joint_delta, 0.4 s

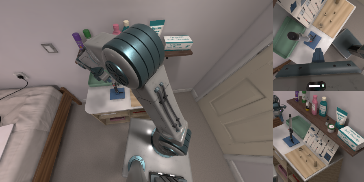R joints -67 26 -10 99 -16 58 104, 375 396 1029, 24 -18 -95, -62 -79 0, 0. Torso joints 537. Camera -8 159 1534, 53 6 -84, 12 -99 0

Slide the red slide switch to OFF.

R436524475635295282469500
